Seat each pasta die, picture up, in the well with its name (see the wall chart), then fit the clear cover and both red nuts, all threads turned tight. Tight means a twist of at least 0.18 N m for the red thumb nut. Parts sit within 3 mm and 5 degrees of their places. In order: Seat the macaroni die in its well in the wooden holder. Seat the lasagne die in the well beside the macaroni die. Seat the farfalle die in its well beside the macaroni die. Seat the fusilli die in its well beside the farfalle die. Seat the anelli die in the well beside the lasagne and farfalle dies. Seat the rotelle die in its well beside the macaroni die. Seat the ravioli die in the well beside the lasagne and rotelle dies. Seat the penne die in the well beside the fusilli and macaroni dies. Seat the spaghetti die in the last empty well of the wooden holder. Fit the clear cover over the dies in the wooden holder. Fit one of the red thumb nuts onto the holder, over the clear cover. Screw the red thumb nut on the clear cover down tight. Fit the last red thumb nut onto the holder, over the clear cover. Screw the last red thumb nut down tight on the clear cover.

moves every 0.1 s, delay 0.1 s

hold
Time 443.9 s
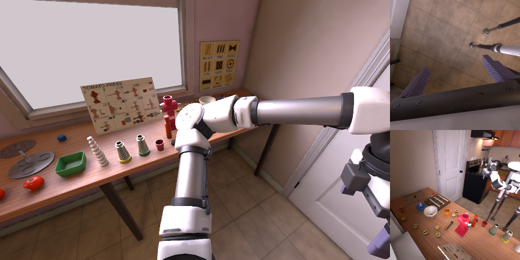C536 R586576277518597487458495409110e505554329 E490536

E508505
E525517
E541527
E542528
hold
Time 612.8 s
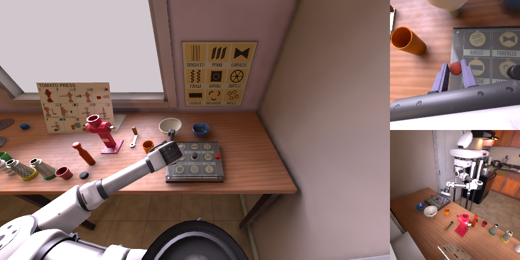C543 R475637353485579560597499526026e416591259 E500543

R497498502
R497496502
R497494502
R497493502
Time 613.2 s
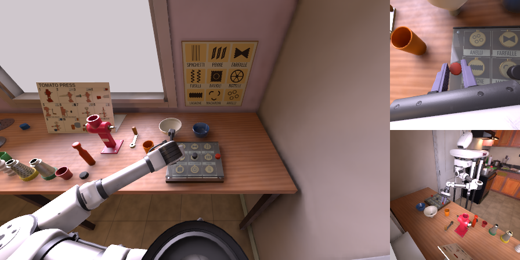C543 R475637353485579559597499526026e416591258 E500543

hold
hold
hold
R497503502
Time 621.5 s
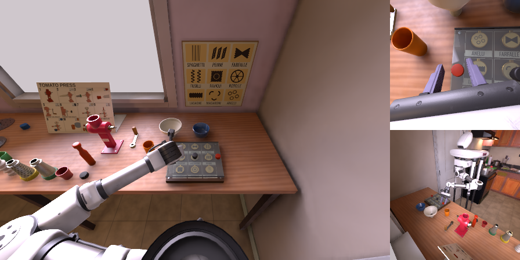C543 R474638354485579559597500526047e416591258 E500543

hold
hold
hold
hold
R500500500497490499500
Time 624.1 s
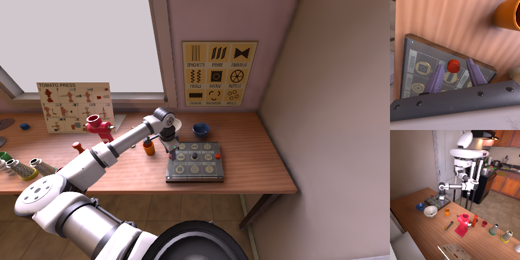C543 R475640352500600500441500581047e422585279 E500543

R501501500500500500500
hold
hold
hold
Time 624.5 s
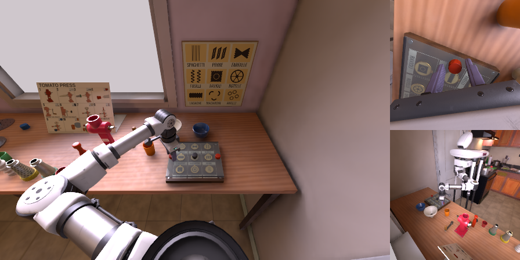C543 R476641351500600500441500581035e422586279 E500543

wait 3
R500501500
hold
hold
R500501500500515500500
R499502500500531500500
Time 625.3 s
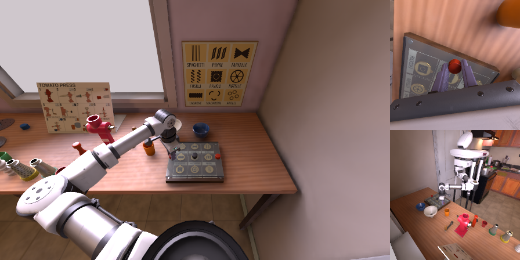C543 R476641352500600500441500581026e422586279 E500543

R499502500500545500500
R499502500500553500500e501500501
R499502500499557499500
R499502500499557499500
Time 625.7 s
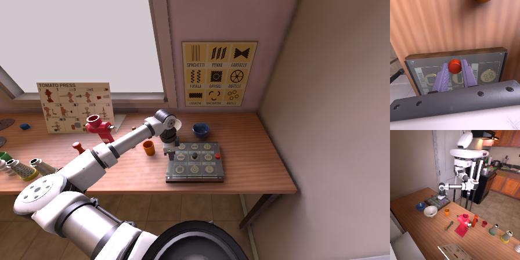C543 R476641352500600500496500600026e421585279 E500543

R499502500499557499500
R499502501499557499500
R499502501499557499500e500501500
R499502501499557500500
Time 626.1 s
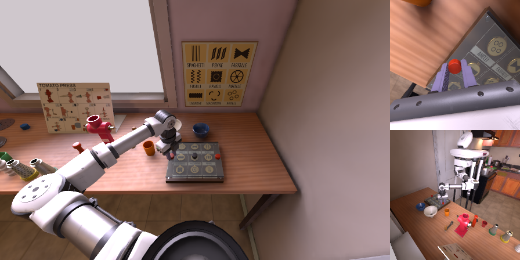C543 R476641352500600501570499571026e421583279 E500543

R499502501498558500500
R499502501498558500500
R499502501498557500500
R499502501499557500500e501499502
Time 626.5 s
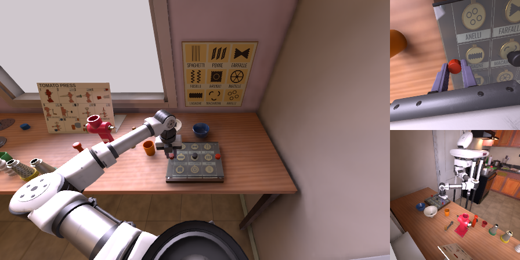C543 R476641352500600501600500496026e421582279 E500543

R499502501499558500500
R500502501499558500500
R500502501499557500500e501501502
R500502501499557500500
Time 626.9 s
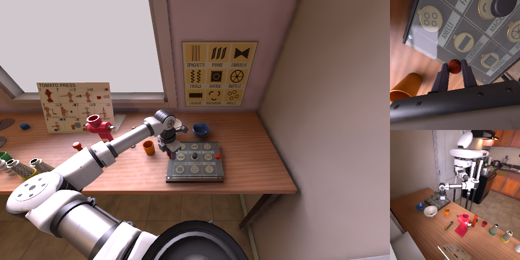C543 R476641352500600501565501424026e421581279 E500543

R500502501499558500500
R500502500499558500500
R500502500498557500500
R500502500498557501500e501499503
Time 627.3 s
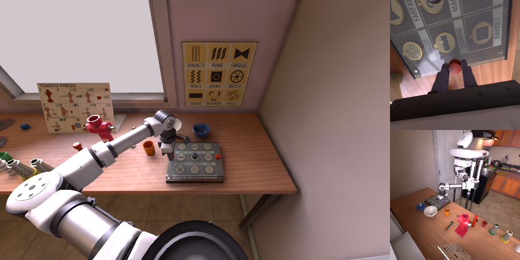C543 R476641352501600501488501401026e421581279 E500543

R500502500499558501500
R500502500498558501500
R500502500499558501500
R500502500499557501500e501501502
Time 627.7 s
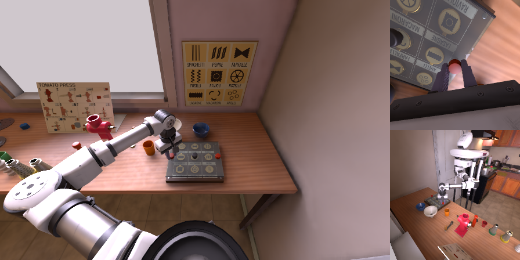C543 R476641352501600501419501441026e421579279 E500543

R499502500499557501500
R499502500499556501500
R499502500499550501500
R499502500499540501500
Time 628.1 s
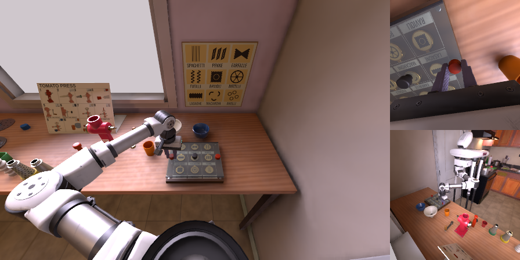C543 R476642352501600501402501519026e421580279 E500543

R499502500499523501500
hold
hold
hold
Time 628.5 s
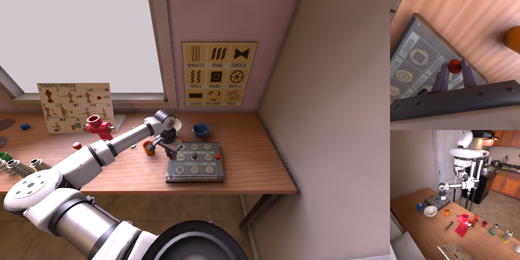C543 R476642352501600501416500554026e421579279 E500543

R499502500499500501510
R499502500499500501509
hold
hold
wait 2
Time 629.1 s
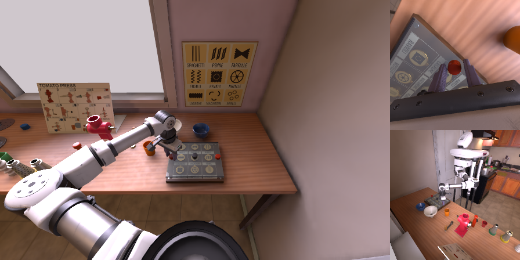C543 R476642352500600500416500554035e421579279 E500543

R500500500500492500500
R500500500501477500500e499504498
R500500500501462500500
R500500500500452500500
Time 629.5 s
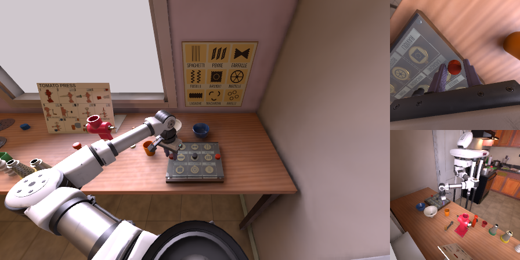C543 R476642352500600500409500541035e421579279 E500543

R500499500500446501500
R500500500500443501500
R500500500500443500500
R500500500500443500500
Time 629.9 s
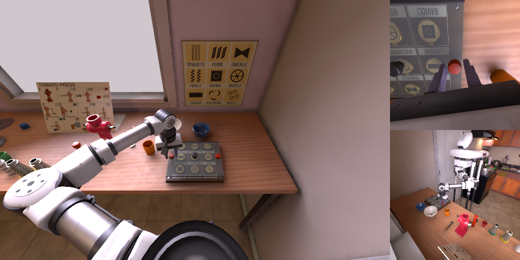C543 R476641352500600500405500468035e421578280 E500543

R500500500501443501500
R500500500501443501500
R500500500501443500500
R500500500500443500500
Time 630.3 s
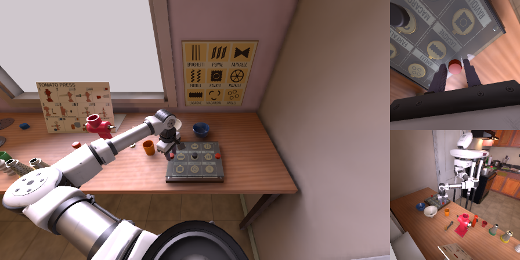C543 R476641352499600500459500409035e421578280 E500543

R500500500500443500500
R500500500500443500500
R500500500501443501500
R500500500501443501500
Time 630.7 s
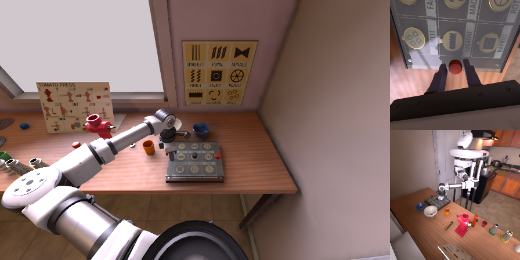C543 R476641352500600500539500408035e421577280 E500543

R500500500501443501500
R500500500500443500500
R500500500500443500500
R500500500500443500500
